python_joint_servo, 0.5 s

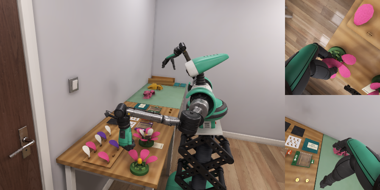R joints 152 81 -82 116 -86 116 -132, 353 -357 431, 1 0 -100, 96 -29 0, 96, tips 15 -12 123, 21 106 124, 4 106 125, -13 107 122, -28 104 102. L joints 91 86 -73 76 92 -111 65, 385 535 148, -33 -66 -67, -9 -69 72, 0, tips 15 -38 124, 23 -51 125, 6 -51 125, -10 -42 56, -22 -42 51. Torso joints 200. Base. Camera 111 1362 695, 25 -92 -30, -96 -28 5
right.servo_j([2.652, 1.407, -1.431, 2.016, -1.501, 2.021, -2.308])
right.gripper.move(0.096)
right.move_thumb(0.015, -0.012, 0.123)
right.move_index(0.021, 0.106, 0.124)
right.move_middle(0.004, 0.106, 0.125)
right.move_ring(-0.013, 0.107, 0.122)
right.move_little(-0.028, 0.104, 0.102)
left.servo_j([1.583, 1.501, -1.266, 1.330, 1.607, -1.933, 1.127])
left.gripper.move(0.000)
left.move_thumb(0.015, -0.038, 0.124)
left.move_index(0.023, -0.051, 0.125)
left.move_middle(0.006, -0.051, 0.125)
left.move_ring(-0.010, -0.042, 0.056)
left.move_little(-0.022, -0.042, 0.051)
torso.move(0.200)
base.move(0.000, 0.000, 0.000)

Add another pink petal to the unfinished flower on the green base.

right.servo_j([2.651, 1.407, -1.431, 2.016, -1.502, 2.020, -2.309])
left.servo_j([1.530, 1.967, -1.316, 1.686, 1.822, -1.656, 1.745])
left.move_thumb(0.016, -0.046, 0.121)
left.move_index(0.023, -0.048, 0.124)
left.move_middle(0.006, -0.048, 0.124)
left.move_ring(-0.010, -0.042, 0.057)
left.move_little(-0.021, -0.041, 0.052)
